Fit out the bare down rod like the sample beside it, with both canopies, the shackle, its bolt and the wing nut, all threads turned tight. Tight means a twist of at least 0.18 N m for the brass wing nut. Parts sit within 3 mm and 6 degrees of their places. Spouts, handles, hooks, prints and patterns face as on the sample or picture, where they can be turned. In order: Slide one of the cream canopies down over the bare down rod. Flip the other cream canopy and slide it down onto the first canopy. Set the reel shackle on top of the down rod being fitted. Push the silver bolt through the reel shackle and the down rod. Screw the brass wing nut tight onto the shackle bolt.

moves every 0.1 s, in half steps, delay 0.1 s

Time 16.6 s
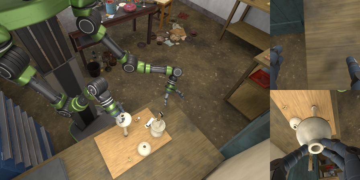C553 R480692351535593511469500595024t500479645i512521646m488521646e395702370 L573754416529586459409513462126t500575645i512426647m488426647e487691454

R498504501
hold
hold
hold
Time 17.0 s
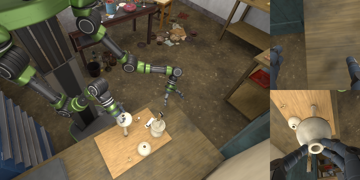C553 R481693351536593512468500595024t500479645i512521646m488521646e394702370 L573754416529586459409513462126t500575645i512426647m488426647e487691454

R497504499501500504500 L487494494501504496500t500491500i500509500m500509500
R498510501501500508500 L473490484500510489500t500488500i500512500m500512500
R500524500502500512500 L449484472500520481500t500489500i500511500m500511500
R500536500502500512500 L427480458499528473500t500489500i500511500m500511500
R497548499502500512500 L406474447500538464500t500489500i500511500m500511500
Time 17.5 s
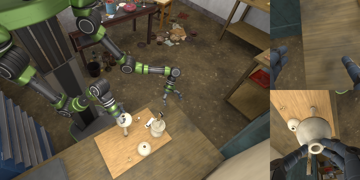C553 R481696351531594513468498595024t500479645i512521646m488521646e395702370 L568752412533584456407520469107t500563646i512438647m488438647e478697453

R496556499 L392470437500546458500t500489500i500511500m500511500
R496556499501500504500 L386466431499552456500t500489500i500511500m500511500
R498556501 L385468429498558454500t500489500i500511500m500511500
R498562501 L391470427500560453500t500489500i500511500m500511500
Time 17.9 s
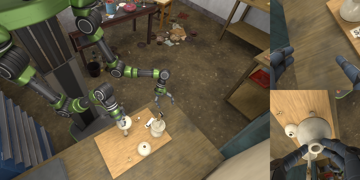C553 R481705351526595513468496595024t500479645i512521646m488521646e392703370 L552748402539576448409540491084t500551646i512450647m488450647e462704452

R498570501 L395472427502564453500t500489500i500511500m500511500
R497580499 L401474427502566453500t500499500i500501500m500501500
R497588499 L406476430502568453500t500491498i500507499m500507499
R497594499 L415478431502568453500t500497500i500504500m500504500
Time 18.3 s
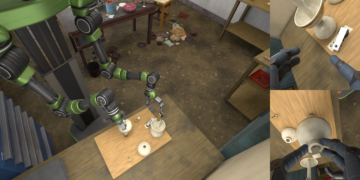C553 R481717351526596514468495595024t500479645i512521646m488521646e386705371 L534743389537565434428565524061t500540646i512461647m488461647e447707453

R496598501 L424480432505568454500t500495500i500505500m500505500
R498598501 L431482432505568454500t500492499i500507499m500507499
R496598501 L438484433505570456500t500480495i500515497m500515497
R498590501m500489497 L445488435508570457500t500501500i500501500m500501500
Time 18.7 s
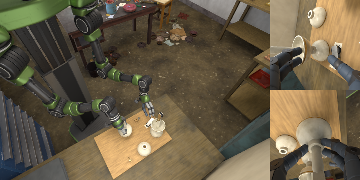C553 R481735351526596514468495595024t500479645i512521646m488521646e379707372 L520739376524558422465580549050t500534645i512467647m488467647e440708454

R496580501 L452488437510570456500i500496501m500496501
R498562501 L459490438510570456500
R498548501 L466492440510570456500t500504501
R498530501 L472496440512568457500
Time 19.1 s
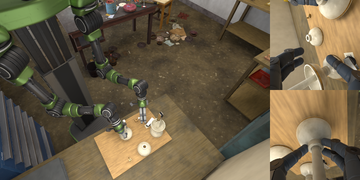C553 R481751351526596514468495595024t500479645i512520646m488520646e376707373 L510737363503559420517579559048t500534645i512468646m488468646e441708451

R498516501 L476498440514568457500
L483500442516568456500
L490500442516568456500
L497502444516568456500
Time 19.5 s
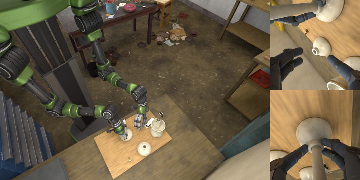C553 R481754351526595514468495595024t500479645i512520646m488520646e375707373 L506737352487568428560564549049t500534646i512468647m488468647e446707444

L499504445518566455500
L506508447520566455500
L511510447522566454500
L518512449522564454500
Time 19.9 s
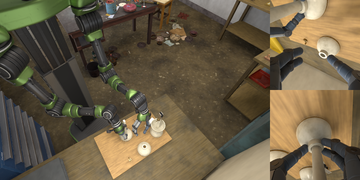C553 R481754351526595514468495595024t500479645i512520646m488520646e375707373 L507739342480580444589538523049t500534646i512468647m488468647e450704435

L523512451521562452500
L527512456520556455500
L524512461517550460500
L520510472514536469500
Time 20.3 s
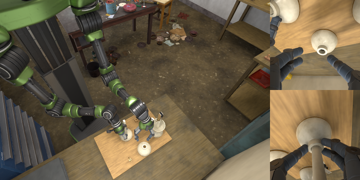C553 R481754351526595514468495595024t500479645i512520646m488520646e375707373 L511741335485591460599514494049t500534646i512467647m488468647e453701429

R498500501 L512506481510524480500
L505504492504512488500
L502500499501506496500
hold
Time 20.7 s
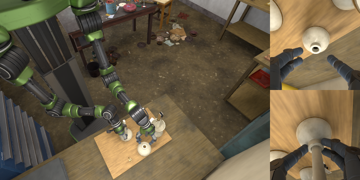C553 R481754351527595514468495595024t500479645i512520646m488520646e375708373 L514743331493595469597500477049t500534646i512467647m488468647e454700425

L501498502500500500500
hold
R498498501
hold
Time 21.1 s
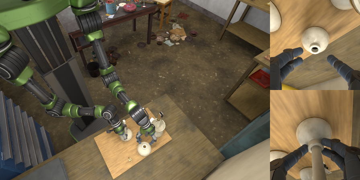C553 R481754351527595514468495595024t500479645i512520646m488520646e375708373 L514743331493595469597500476049t500534646i512467647m488468647e454700425

hold
R499498503 L496498501
R499498504 L495496504
hold
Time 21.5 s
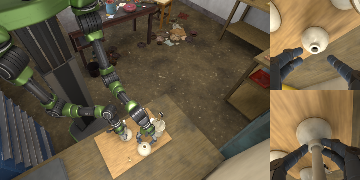C553 R481754351526595514468495595024t500479645i512520646m488520646e375708373 L514743331493595469597500476049t500534646i512467647m488468647e454700425

R499498503
hold
Ri500492498m500488496
hold
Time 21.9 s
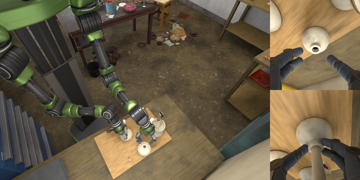C553 R481754351526595514468495595024t500479645i512520646m488520646e375708373 L514743331493595469597500476049t500534646i512467647m488468647e454700425

Rt500505498i500496499m500494498 L499502498
Rt500501500i500500499m500500501 L499506498
R498498501t500499500i500502500m500502500 L499514496
Rt500498500i500503500m500503500 L500524494
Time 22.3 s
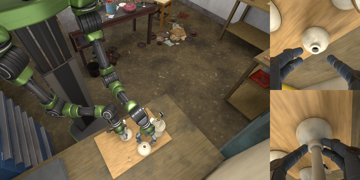C553 R481754351526595514468495595025t500478645i512521646m488521646e375708373 L514744331493595469597500476049t500534646i512467647m488468647e454700425

R498494501t500496500i500504500m500503499 L498534490
R496486499t500491500i500508500m500508500 L498538490
R490476497t500489500i500510500m500510500 L497536491
R483466495 L497530492
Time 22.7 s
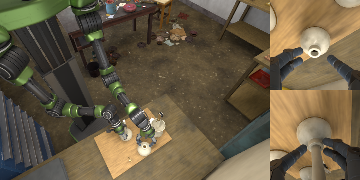C553 R481753351526595514468495595034t500474645i512526646m488525646e375708373 L514749329493595469597500476049t500534646i512467647m488468647e454699424

R478460493m500505500 L497522492
R477458489 L498514494
R477464489 L497508497
R482472492
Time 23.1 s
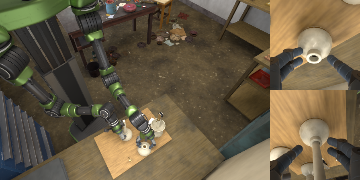C553 R478747350527595514468495595050t500465645i512533646m488533646e373708373 L514754328493595470597500476049t500534646i512467647m488468647e455699423

R488484496
R493492498
hold
hold
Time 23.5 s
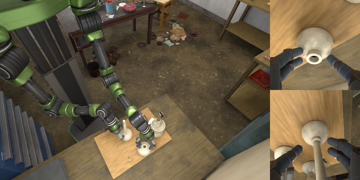C553 R475743348526595514468495595051t500465645i512533646m488533646e372708373 L514754328493595469597500476049t500534646i512467647m488468647e455699423

hold
R494490494503500497500t500491500i500509500m500509500 Lt500491500i500508500m500508500
R485480482508502493500t500483500i500517500m500517500 Lt500488500i500512500m500512500
R474462465518504485500t500476500i500524500m500524500 Lt500488500i500512500m500512500
R464446447527506480500t500476500i500524500m500525500 Lt500498500i500501500m500501500
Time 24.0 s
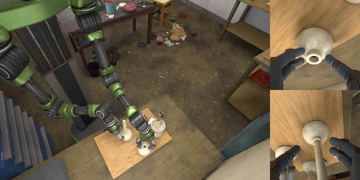C553 R474742347528595516468494595066t500458645i512541646m488541647e371708373 L514754328493595469597500476037t500527646i512473647m488473647e455699423

R455426435537508472500t500483500i500518500 Lt500496498i500503499m500502499
R451410430545510465500 Lt500491496i500507497m500504498
R455396435551510458500 Lt500487495i500510497m500508497
R464388447556512454500i500501500 L499498503
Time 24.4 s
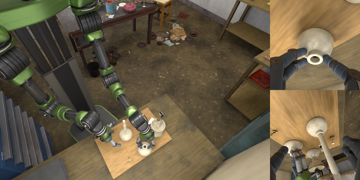C553 R468730337543584533471479593114t500434645i512565647m488565647e366708372 L514754328493595469597500476029t500523645i512475646m488479646e455698422

R477382466559512451500 L501490502t500492498i500508499m500504499
R491380486561512450500 L499480503i500507499m500505499
R506382511561512450500 L497458503496500501500t500492498m500507498
R519386529560512453500 L494436506493500505500t500491498i500507499m500509498
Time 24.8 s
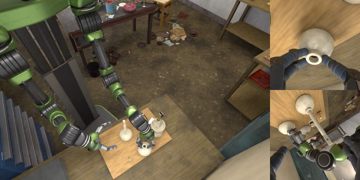C553 R464709330567552553468456584116t500433645i512566647m488565647e365708370 L514753328493595470597500476025t500521644i512478646m488478646e455699422

R526398542553512458500 L492410513487500511500
R529412545545510465500 L490392519482500515500t500490497i500508498m500510497
R525436540533506473500 L487380522477500519500
R520458531521504482500 L485374523474500522500
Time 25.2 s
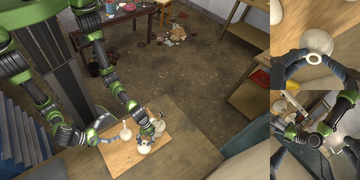C553 R468690336580514559460440569116t500433645i512566647m488565647e363709372 L512739329488592463597503476024t500520645i512479646m488479646e455700425

L484370525470500524500
R503492509 L480370526467502527500
R499496504502500499500 L479372529466502529500
R499498503 L477374530464502530500
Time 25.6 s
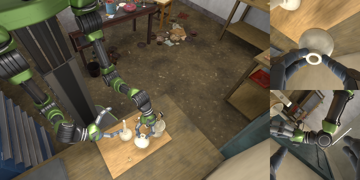C553 R471684339581502558456437564116t500433645i512566647m488565647e362709373 L509716333476582448596512475024t500520644i512479646m488479646e456701429

L476376532459500534500
L472380535456500537500
L469386539451500541500
L464398543446502545500
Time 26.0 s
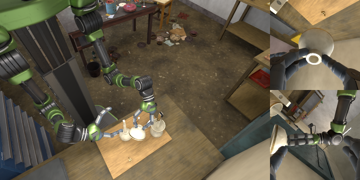C553 R471684340581502558456436563116t500433645i512566647m488565647e362709373 L505694337462560430592524471024t500520644i512479646m488479646e458702433

L461418546441502549500
L459438547439502550500
L459468547437500550500
L459498545435500551500
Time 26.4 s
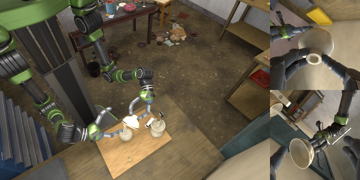C553 R471684340581502558456436563116t500433645i512566647m488565647e362709373 L497676346449515415582538457024t500520644i512479646m488479646e450706446

L456532543436500553500
L458558543438500552500
L463576539445500548500
L469580532453498540500
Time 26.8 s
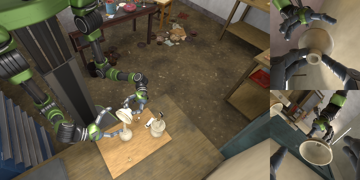C553 R471684340581502558456436563116t500433645i512566647m488565647e362709373 L490679352450472418571542443024t500520644i512479646m488479646e437709456

L477568525464498530500
L485548518475498520500
L491526510
hold
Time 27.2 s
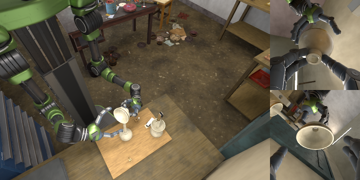C553 R471684340581502558456436563116t500433645i512566647m488565647e362709373 L486691357459444428563541434024t500520644i512479646m488479646e429709461

hold
hold
R501500504498498501500 Lt500489497i500509498m500511497
R507500508499494503500
R515502512499490504500
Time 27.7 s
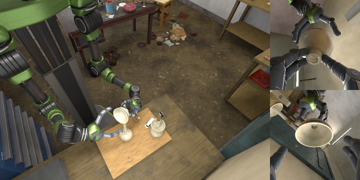C553 R471684340581502558456436563116t500433645i512566647m488565647e362709373 L486692357460442429562540433024t500520645i512479646m488479646e429709462

R521504516498488507500
R525506521498488507500
R523508523498490505500
R520508525
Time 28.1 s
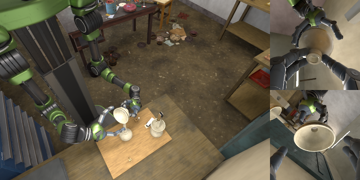C553 R475685343576506564454435561116t500433645i512566647m488565647e367708369 L486692357460442429562540433024t500520645i512479647m488479646e429709462

R514508522
R509506518
R504504511
R502502506
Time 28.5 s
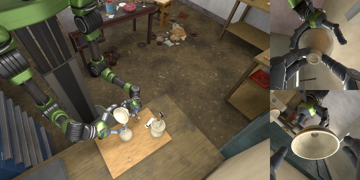C553 R478687346575507566453435560116t500433645i512566647m488565647e367708370 L486692357460442429562540433024t500520645i512479647m488479646e429709462

hold
hold
R499498503
hold
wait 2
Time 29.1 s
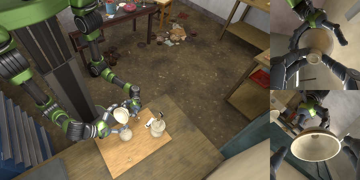C553 R478687347575507565453435560116t500433645i512566647m488565647e367708370 L486692357460442429562540433024t500520645i512479647m488479646e429709462

Rt500509500i500492500m500492500
Rt500512500i500488500m500488500
Rt500512500i500489500m500488500
Rt500511500i500489500m500488500
Rt500507500i500495500m500496500
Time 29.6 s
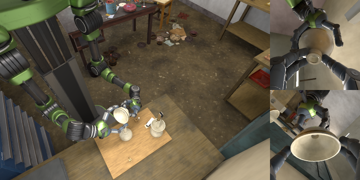C553 R478687347575507565453435560094t500444646i512556647m488555647e367708370 L486692357460442429562540433024t500520645i512479647m488479646e429709462

Rt500502500i500499500
Rt500507501i500497501m500494501
Rt500512501i500492501m500489501
hold
Rt500514500i500490500m500486500
Ri500490500
hold
Rm500487500
hold
Lt500494498i500504498m500505498
Lt500500499i500501500m500501500
Lt500502500i500498500m500499500
Lt500503500i500497500m500497500
Lt500503500i500496500m500496500
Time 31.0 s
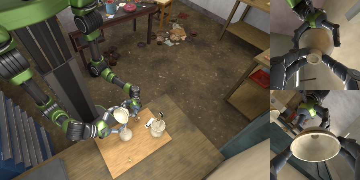C553 R478687347575507565453435560086t500448646i512551647m488553647e367708370 L486692357460442429562540433027t500523645i512478647m488478646e429709462

Lt500508500i500492500m500492500
Lt500516500i500485500m500485500
Lt500522501i500479500m500478500
Lt500524501i500476500m500476500
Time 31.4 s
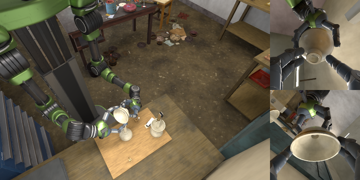C553 R478687347575507565453435560086t500448646i512551647m488553647e367708370 L486692357460442429562540433050t500534645i512467647m488467647e429709462

Lt500517500
hold
hold
R496498499 L499500503
